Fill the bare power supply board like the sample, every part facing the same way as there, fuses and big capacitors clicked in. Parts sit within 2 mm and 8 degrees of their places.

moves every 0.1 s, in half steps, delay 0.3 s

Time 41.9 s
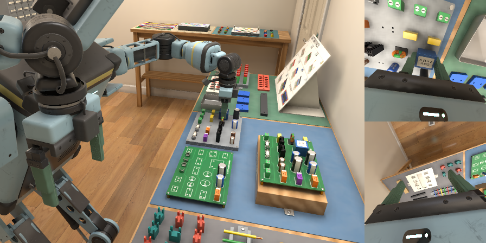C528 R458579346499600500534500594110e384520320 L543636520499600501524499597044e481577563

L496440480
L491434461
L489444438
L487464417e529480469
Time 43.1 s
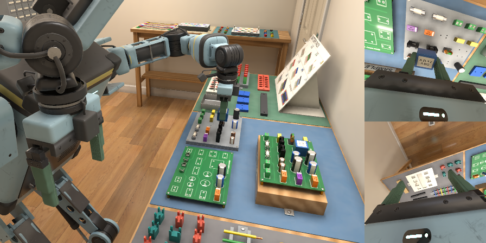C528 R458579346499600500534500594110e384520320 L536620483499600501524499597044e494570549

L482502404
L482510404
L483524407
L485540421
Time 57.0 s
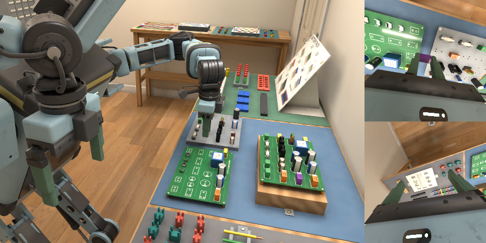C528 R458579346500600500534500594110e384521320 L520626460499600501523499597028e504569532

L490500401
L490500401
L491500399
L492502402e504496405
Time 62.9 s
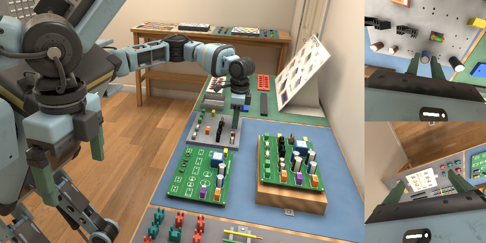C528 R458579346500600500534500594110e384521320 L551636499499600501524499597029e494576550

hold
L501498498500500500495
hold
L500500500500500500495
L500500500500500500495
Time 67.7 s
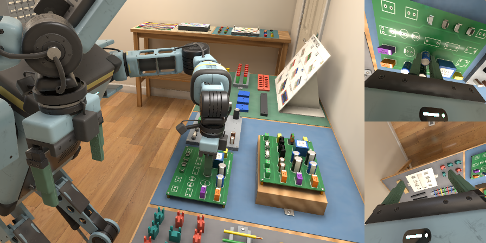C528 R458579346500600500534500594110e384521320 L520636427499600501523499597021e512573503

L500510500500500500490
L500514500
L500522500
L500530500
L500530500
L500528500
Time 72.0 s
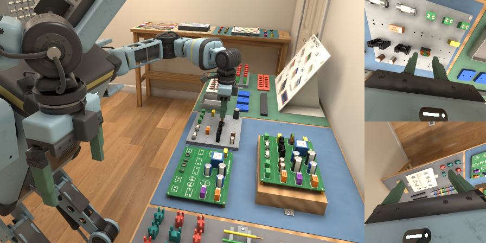C528 R458579346500600500534500594110e384521320 L540631506499600501523500597037e485576559

hold
L500500500
hold
hold
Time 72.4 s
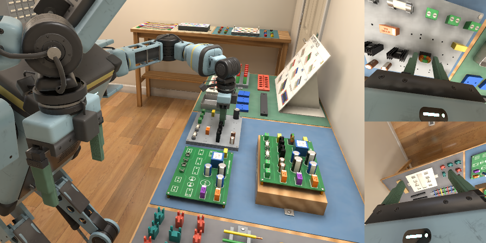C528 R458579346500600500534500594110e384521320 L540637506499600501523500597037e485577559

L500500500500500500495
hold
L500500500500500500495
hold
L500500500500500500495
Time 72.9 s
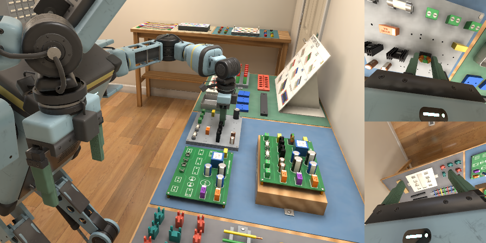C528 R458579346500600500534500594110e384521320 L540637506499600501523500597032e485577559

hold
L500500500500500500495
L500500500500500500504
L500498500
L498496499
L499488497
L501480498
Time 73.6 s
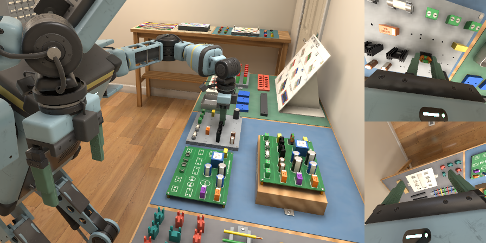C528 R458579346500600500534500594110e384521320 L540637506499600501523500597028e485577559

L499464497
L497446497e501480498
L497442483
L491454463
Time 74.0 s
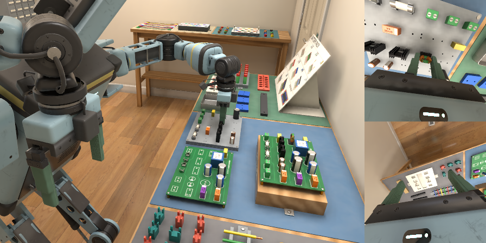C528 R458579346500600500534500594110e384521320 L540634505499600501523500597028e485577559

L483474440
L481486421
L477498410e536486455
L476500408e538482451
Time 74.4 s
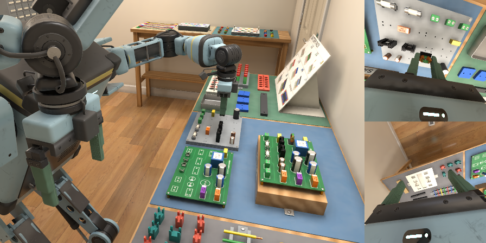C528 R458579346499600500534500594110e384520320 L538622500499600501523499597028e488573556

L477500406
L475500405
L476506408
L479520411e534498439
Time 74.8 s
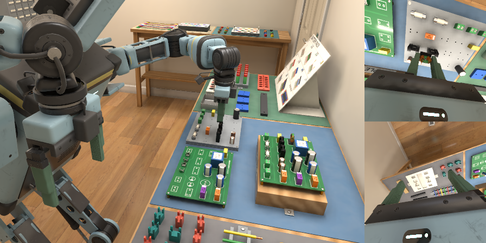C528 R458579346499600500534500594110e384521320 L534621480499600501523499597028e497570545

L482532424e528500443
L486542443
L491540467
L495528487
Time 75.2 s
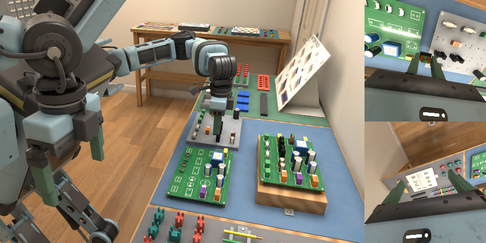C528 R458579346500600500534500594110e384521320 L528624460499600501523499597028e505569531

L499516497
L500506500
hold
hold
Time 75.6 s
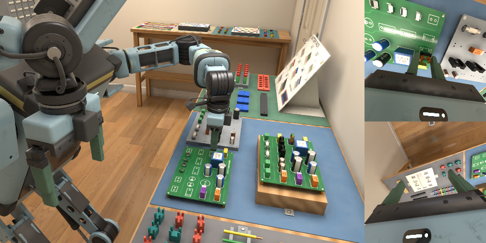C528 R458579346499600500534500594110e384521320 L527631454499600501523499597028e507571528

L500506500
L500512500
L500514500
L500512500
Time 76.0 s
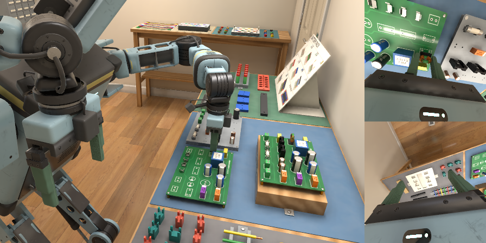C528 R458579346500600500534500594110e384521320 L527633454499600501523499597028e507572528

L498512499
L498512499
L500508500
hold
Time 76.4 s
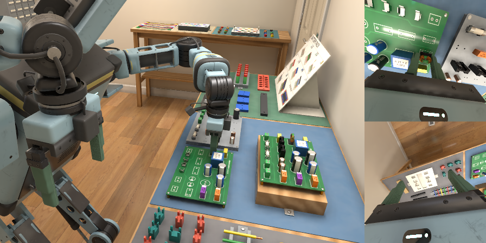C528 R458579346499600500534500594110e384521320 L527636454499600501523499597028e507573527

hold
L500502500500500500510
L500502500500500500507
hold
hold
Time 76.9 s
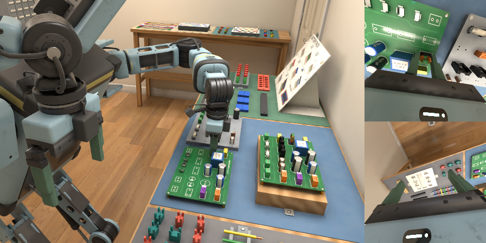C528 R458579346500600500534500594110e384521320 L526636454499600501523499597028e507574527

L500494500
L500482500
L501466503
L499450506
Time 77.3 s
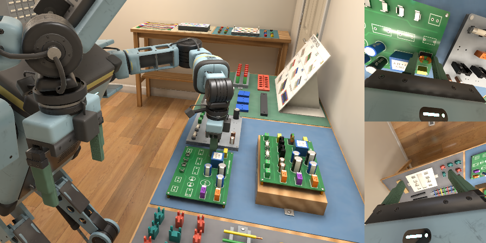C528 R458579346499600500534500594110e384521320 L526636454499600501523499597035e507574527

L498450519e493476516
L498466539e482484534
L499484561e473494554
L496496582
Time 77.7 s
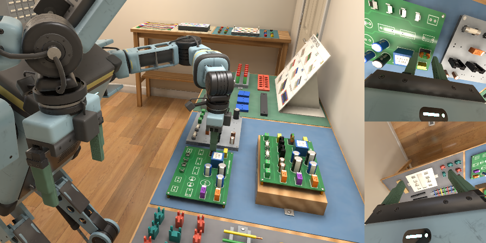C528 R458579346500600500534500594110e384521320 L526628455499600501524500597035e506570530

L495498592
L495498597
L496500586
L496504571
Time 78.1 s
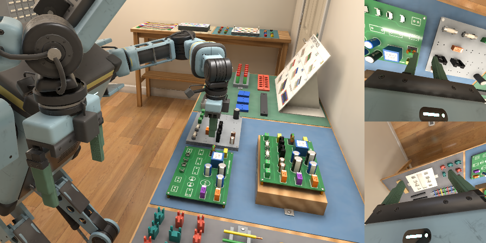C528 R458579346499600500534500594110e384521320 L526625467499600501523500597035e501570539

L498516548
L498530523
L499542508
L501550503e502506501
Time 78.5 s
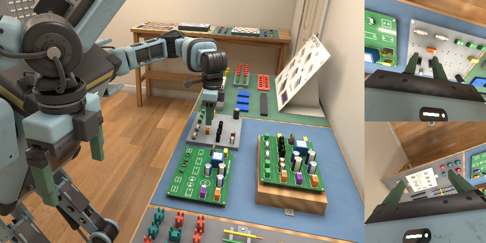C528 R458579346500600500534500594110e384521320 L525625487499600500523500597035e489574556

L500544500
L501528498
L500516500
hold
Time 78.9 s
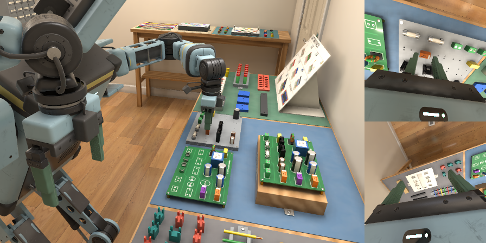C528 R458579346499600500534500594110e384521320 L525634489499600501524500597035e488575556

L500502500
hold
hold
hold
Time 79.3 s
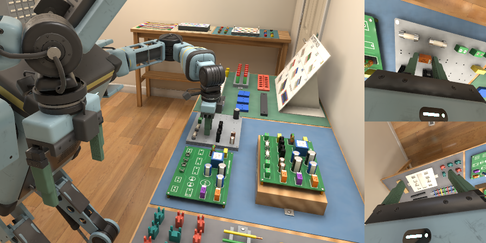C528 R458579346500600500534500594110e384521320 L525638489499600501523500597035e488576556

L500500500500500500495
hold
L500500500500500500495
hold
L500500500500500500495
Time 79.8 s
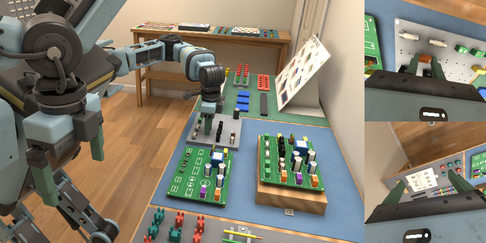C528 R458579346499600500534500594110e384521320 L525638489499600501523500597030e488576556

hold
L500498500500500500495
L500494500500500500504
L500490500
L500484500
L499474493
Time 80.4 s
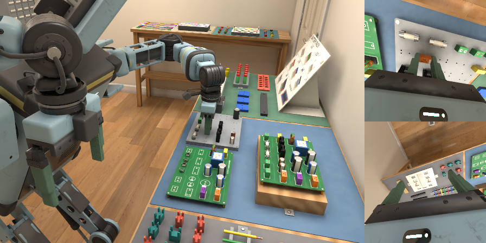C528 R458579346499600500534500594110e384521320 L525637489499600501523500597028e488576556

L496466480
L491470461
L485482436
L481492417
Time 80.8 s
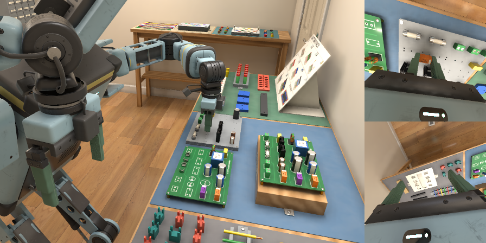C528 R458579346500600500534500594110e384521320 L524632487499600501523500597028e489575555

L477498406e550486433
L477500402e548484423
L477500402e544486419
L477502402e541492415
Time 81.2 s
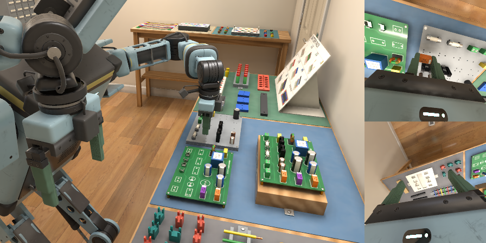C528 R458579346499600500534500594110e384521320 L520629470499600501523499597028e499572543

L479500402e536494411
L477500401e529494408
L477500401e523492405
L477500402
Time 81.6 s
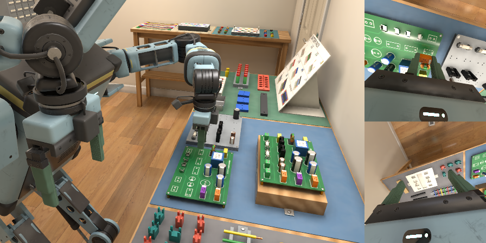C528 R458579346499600500534500594110e384521320 L515630448499600501523499597028e508570524

L479500402
L478502404
L479502407
L481506421e495500419
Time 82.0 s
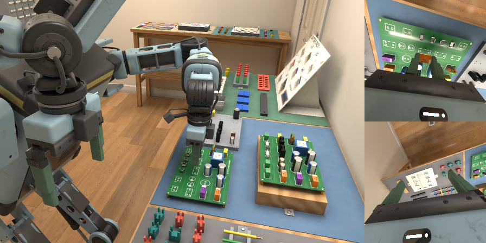C528 R458579346499600500534500594110e384521320 L510630426499600501523499597028e512569503

L485514441e494504440
L492516464e496506465
L498514486
L499508497
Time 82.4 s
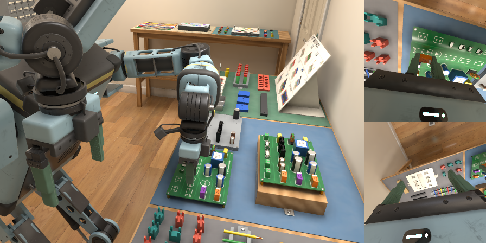C528 R458579345499600500534500594110e384521320 L506631409500600501523499597028e511570485

hold
hold
hold
L502506501
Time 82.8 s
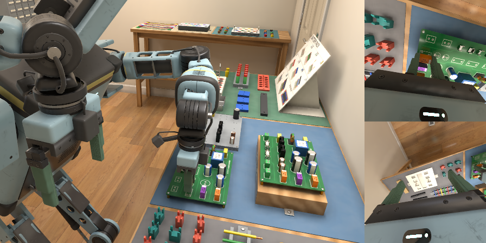C528 R458579346500600500534500594110e384521320 L505633407500600501523499597028e511571483

L502512501
L500514500
L500512500
L500512500
L500512500
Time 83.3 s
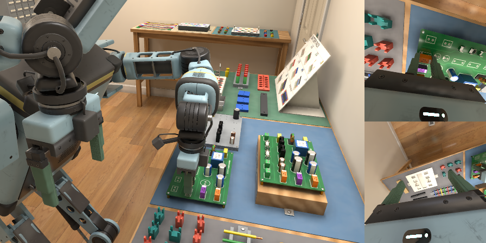C528 R458579346500600500534500594110e384521320 L506635407499600501523499597028e511572483

hold
hold
L500502500502500501510
L500502500502500501506
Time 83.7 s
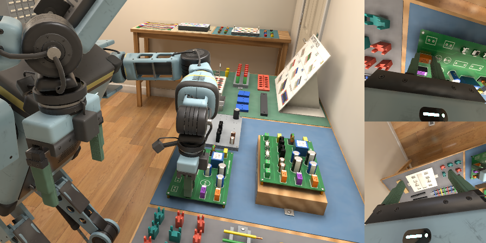C528 R458579346500600500534500594110e384521320 L506637407500600501523499597028e511573483

hold
hold
L500498500
L500488500
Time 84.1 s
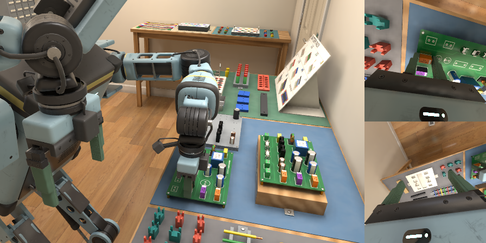C528 R458579346499600500534500594110e384521320 L506638407499600502523499597034e511573483

L500474500
L501452503
L505436509
L514440528
L523454550500500500497e501470555
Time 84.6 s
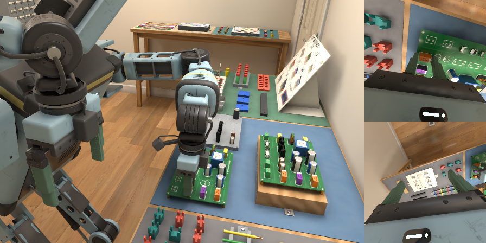C528 R458579346499600500534500594110e384521320 L506634407499600501523499597034e511570483

L532474574
L540490591
L543500599
L545500600e491504597
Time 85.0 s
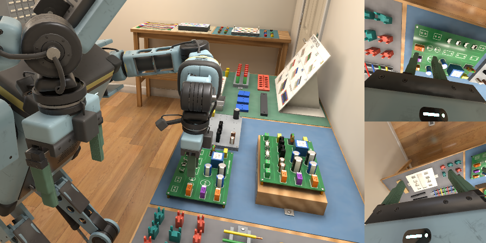C528 R458579346500600500534500594110e384521320 L509622415500600501523499597031e511565494

L545500600e485502590
L545500600e481504586
L545500600500500500500
L546498598
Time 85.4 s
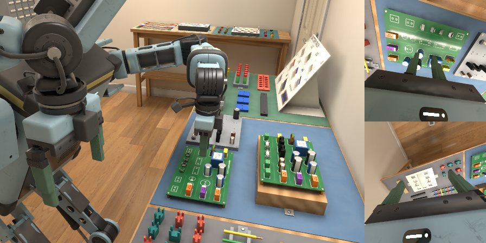C528 R458579346500600500534500594110e384521320 L519621437499600501524499597031e510566515

L543500599
L543500599
L545500600e466502561
L545500600
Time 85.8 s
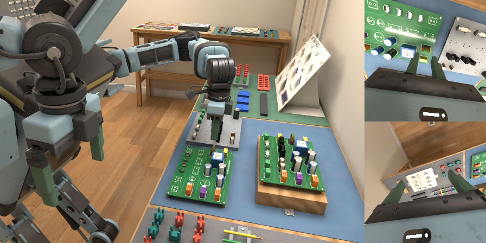C528 R458579346500600500534500594110e384521320 L529621459499600500524500597031e504569534

L546498598
L546498598
L543500599
L543500599e474506532
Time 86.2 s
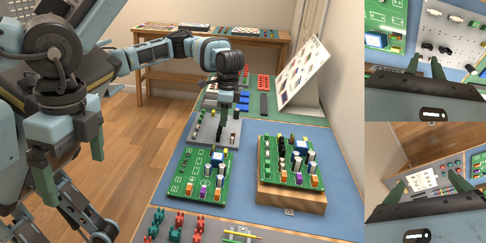C528 R458579346500600500534500594110e384522320 L539621481499600500524500597031e496571546

L543500599e478500525
L543502594
L536506580
L527510561
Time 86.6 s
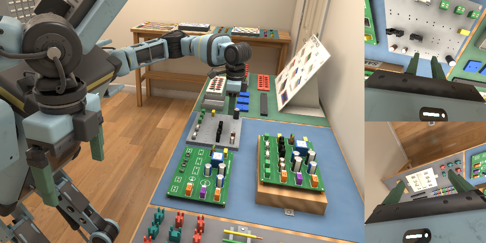C528 R458579346500600500534500594110e384521320 L548621503499600500524500597031e491572553

L517524536
L507540514
L501550503
L500550500
